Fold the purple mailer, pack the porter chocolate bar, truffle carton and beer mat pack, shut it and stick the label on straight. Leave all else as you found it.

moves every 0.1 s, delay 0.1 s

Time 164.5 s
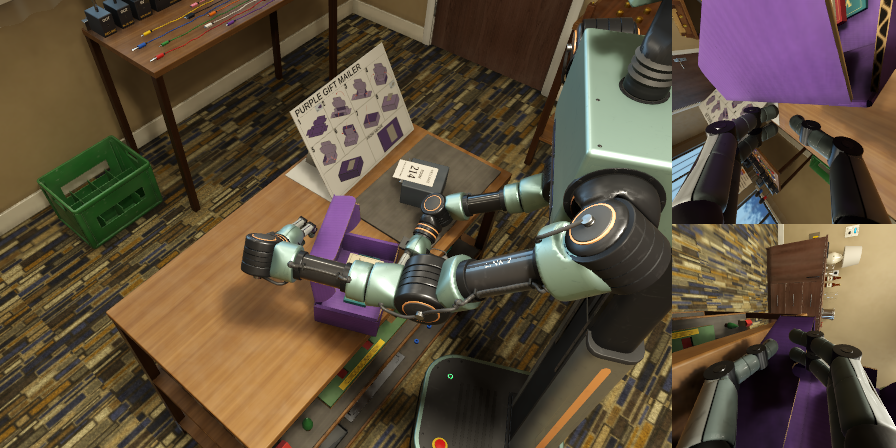C550 R535785437452534419483406471012t500485645i512514646m488513647e628720468 L480747447529564571451574453012t500515645i512486647m488486647e538699381

L536499488515506503500
L536502489515507505500
R501500500 L534506490513508507500
L530511491510508509500
L526512492508507510500
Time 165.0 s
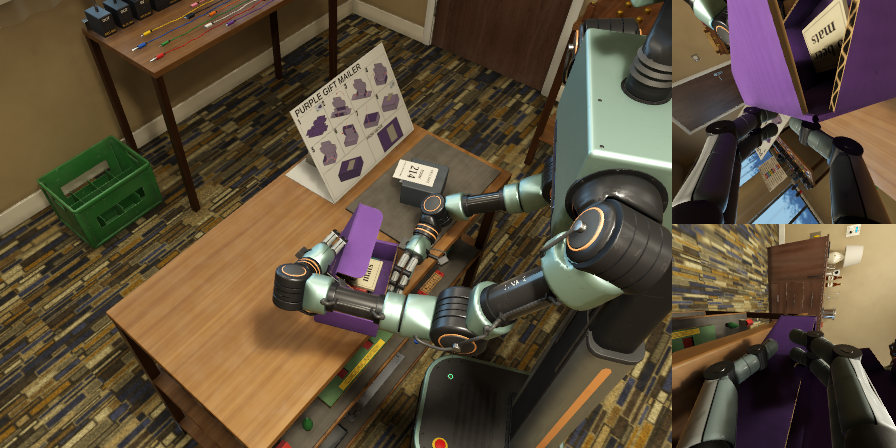C550 R535785437452534419483406470012t500485645i512514647m488514646e627721468 L498748442533549581440577478012t500515645i512486647m488486647e553711373

L525515493507507510500
L525518493505507512500
L519515494503506510500
L511508497
hold
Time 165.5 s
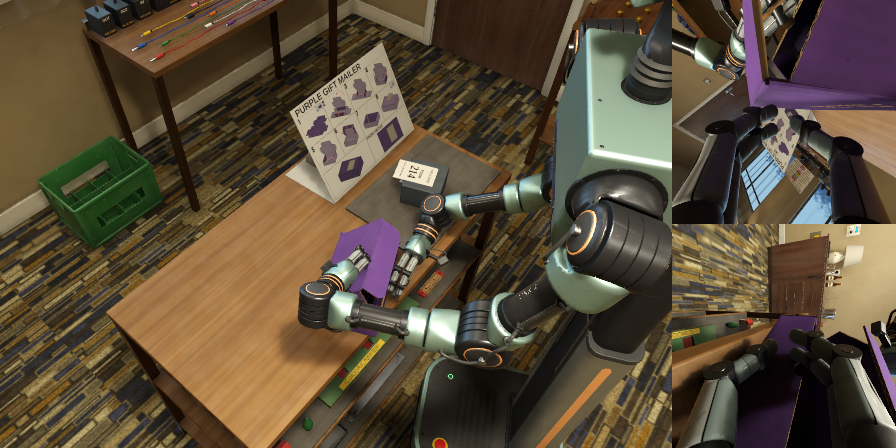C550 R535785437452534419483406470012t500485645i512514646m488514646e627721468 L508755439534547582426567492012t500515645i512485647m488486647e564716369

hold
R517491503492510491500 L500499498
R533482507484520481500 L500499497
R539473508478524476500 L501499496500499501500
R529466506477524477500 L502499497i500501500
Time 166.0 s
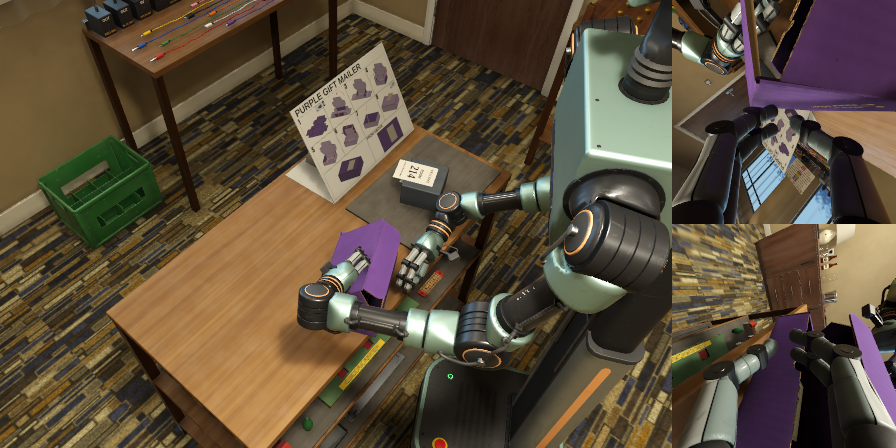C550 R543781439444532424463408488012t500485645i512514647m488514646e637719466 L508756438534547582426567492012t500515645i512486647m488486647e564716368

R517459503476522476500
R505456502476519477500
R488463504482513485500 L500501499
R476476507490507492500 L501502499500501501500i500501499
R473494508496503497500 L504503499501501502500
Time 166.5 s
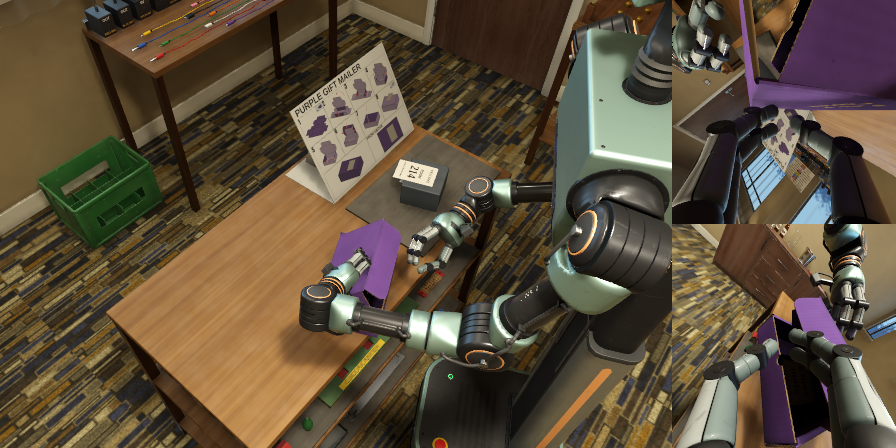C550 R545762441431528433437430535012t500485645i512514647m488514646e656712461 L508756437533547582426566492012t500515645i512486647m488486647e565717368

R477510507 L505504499501502503500
R484519505 L507506498501502503500
R489520503 L507506498501502503500
R492519502 L507507498501501503500
R494518502 L508508498500501503500i500501500
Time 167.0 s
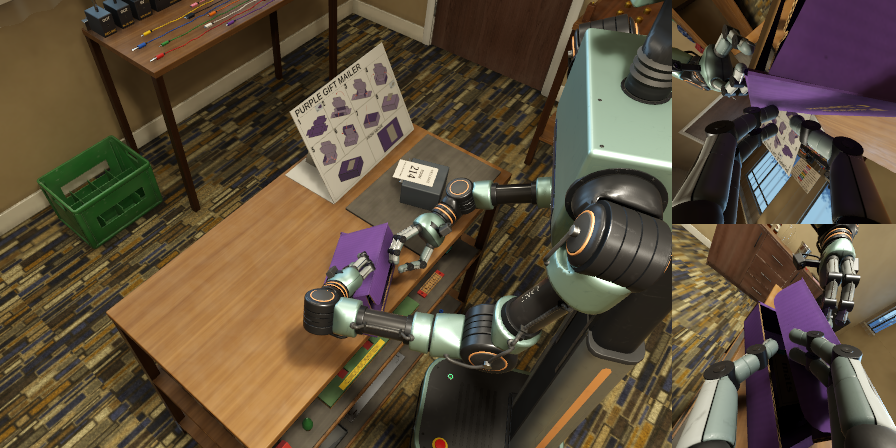C550 R536768444431528433437432537012t500485645i512514647m488513646e645717464 L511759437533547582422563495012t500515645i512486646m488486647e566717367

R498517501 L509510497500502504500
R501514500m500502501 L510511497501502504500
R504510498 L510513497501502504500
R507505498 L510514497501502504500i500499501
R512499497m500504501 L510516497501503504500i500498501
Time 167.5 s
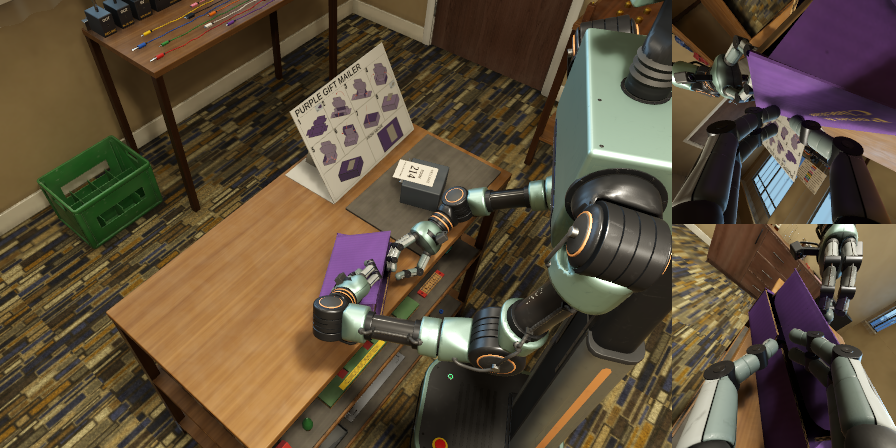C550 R535776445431528433437432537011t500485645i512514647m488512646e641718466 L514764436532548581418557498011t500515645i512488646m488486647e570718367

R517495497 L510517497501503504500
R520493498 L508517498501503505500i500497501
R521493499m500500501 L506515499500502504500i500499500
R519493499m500499500 L504514500500502503500
R517493500 L503515499500501503500t500501500
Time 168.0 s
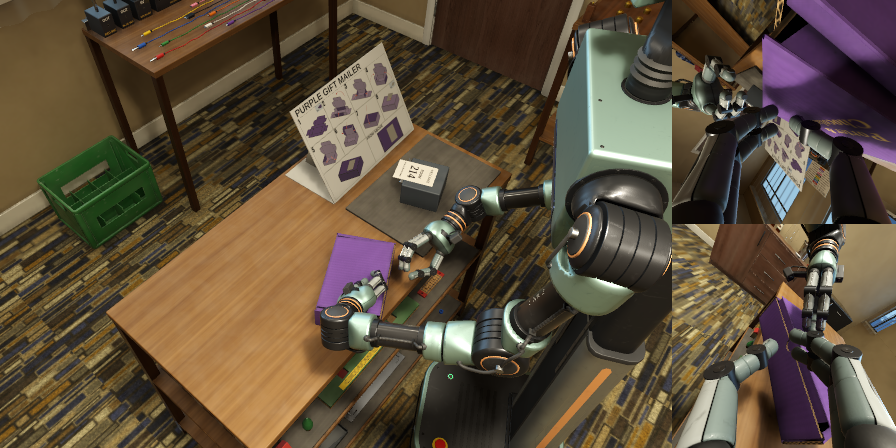C550 R544773444431528433437432537013t500485645i512514647m488515647e649716465 L518773435533549581414552503011t500514645i512486647m488486647e571719366

R510495500 L502510499500501502500
hold
L502502499t500504502
hold
Lt500505502
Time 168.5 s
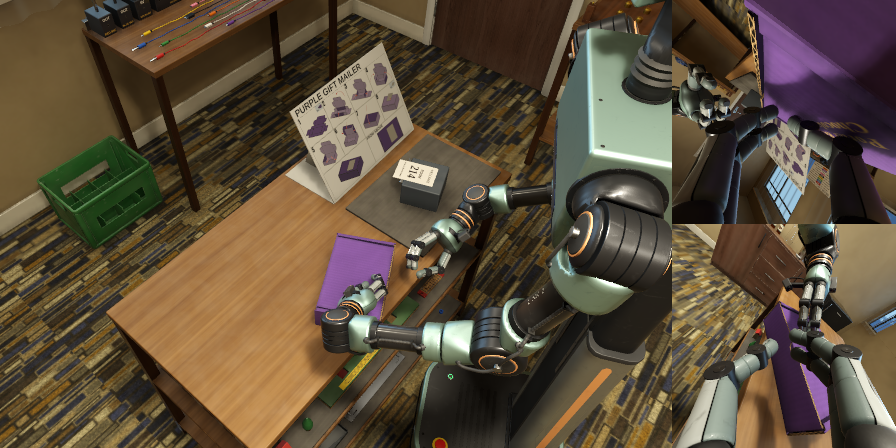C550 R547772444431528433437432537012t500485645i512514647m488515647e653714464 L518776435532550581413549505009t500512644i512486647m488486647e571718367

hold
Lt500506502
Lt500507502
hold
R501499500 Lt500507503
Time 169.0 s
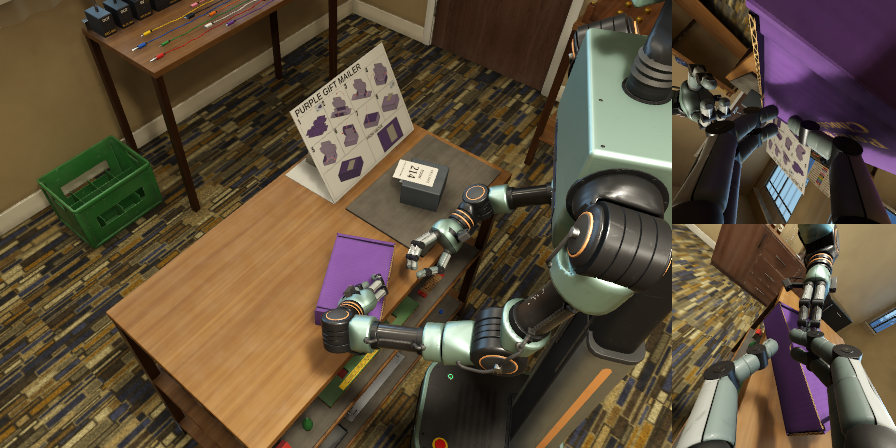C550 R547772444431528433437432537012t500485645i512514647m488515647e653714464 L518776435532550581413549505010t500513644i512486647m488486647e571718367

Lt500508503
hold
Lt500508503
hold
R500490501t500492500i500509500m500508500 L501493500499499498500t500501500i500502499m500503499
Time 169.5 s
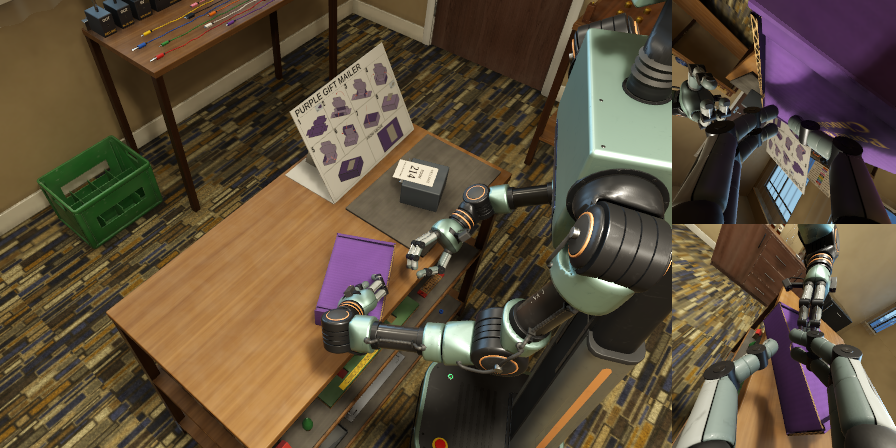C550 R548772444431528433437432537012t500485645i512514647m488515647e653714464 L518775435532550581413549505010t500513645i512486647m488486647e571718367

R500472503500500501500t500491500 L501477499499498497500t500491496i500508497m500509496
R501462513501499503500 L496463499497494491500t500480490i500515494m500516493
R501465529503498507500 L492460497493487481500t500475486i500519491m500519491
R500472544504497510500 L487464495490480471500t500506504i500497503m500496503
R499477553505497513500i500501500 L483469495488475464500t500509505i500494503m500494503
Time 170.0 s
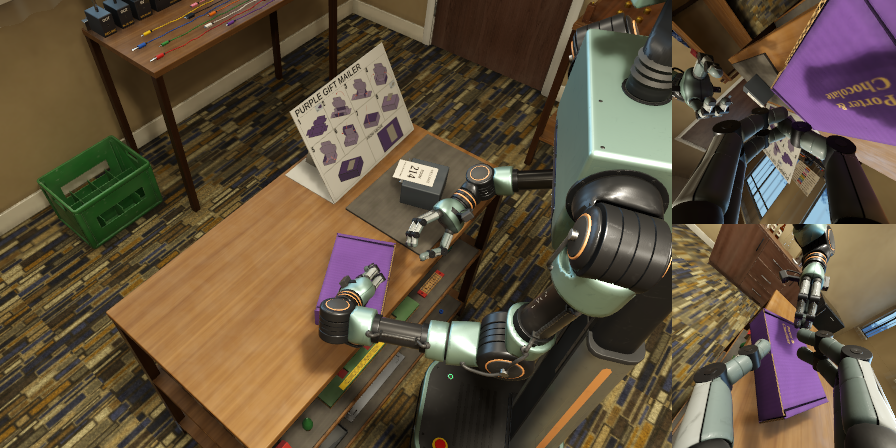C550 R547758452431526433440427534029t500476645i512522647m488522647e658712470 L516762433531550581424565489000t500501640i512496643m488497643e573719365

R498478558506497514500 L480470494487472460500t500510505i500493503m500494503
R498479558506497514500 L480471493486472459500t500504503i500497502
R498479557505497514500 L481471492487472459500t500501501i500499501
R499479557505497514500 L482470492487471458500
R499478558506497514500 L482471492488470457500
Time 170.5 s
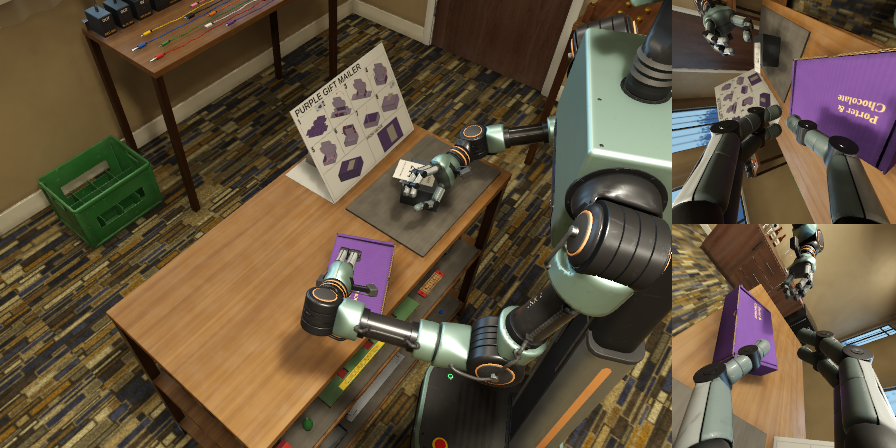C550 R546747482430516430458412522030t500476645i512523647m488523647e659706503 L506747430525550583498586449004t500511646i512490647m488490646e568718361

R499479557506497513500 L482472493491470459500
R498479558506497514500 L482473492493468459500
R498479556506497514500 L483475492495468459500
R498478556506497514500 L483474492496467459500
R499479556505497513500 L484475493497467460500
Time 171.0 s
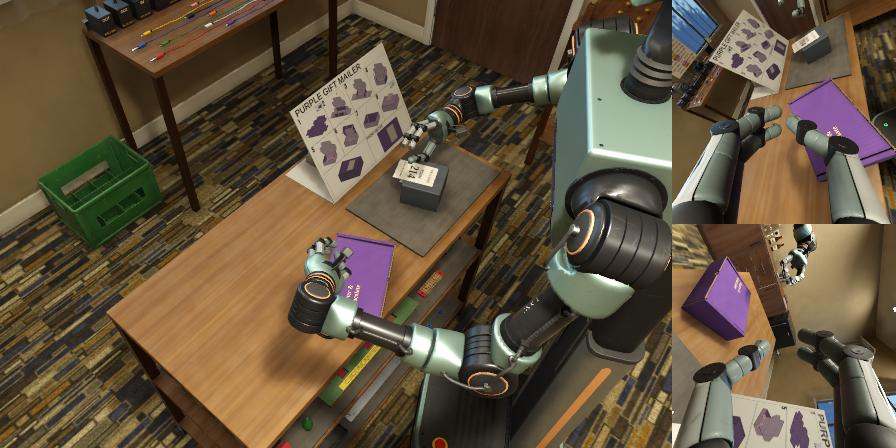C550 R546736512432508427479403509030t500476645i512523647m488523647e651695525 L496733427514547587578548461004t500511645i512490647m488490646e563717356

R499479556505497513500 L484475493497466460500
R499479555505496513500 L485475493497467461500
R499483543504497511500 L485475493497468462500
R499491521 L484476493497468462500
L486479494498472467500
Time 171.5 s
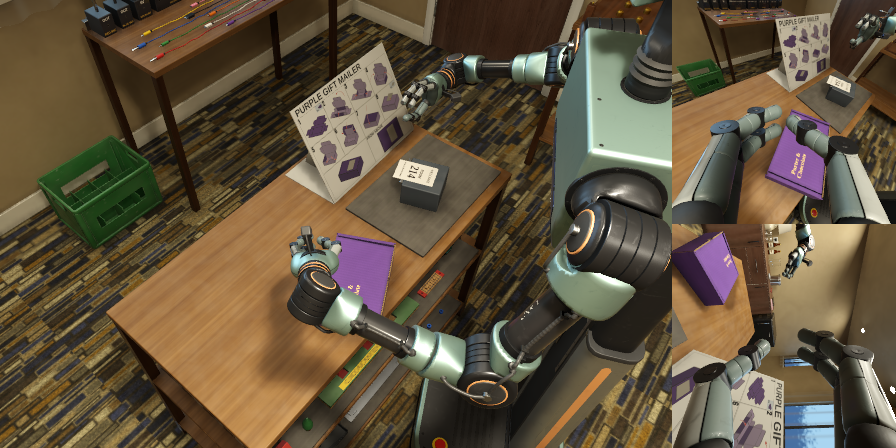C550 R545726539435500424500400500030t500476645i512523647m488523647e637692534 L487721424496550587597482515004t500511645i512490647m488490646e562716351

L493487495499484481500
R502500497501500500500
hold
R501499499 L501500499500500500500
L501500500
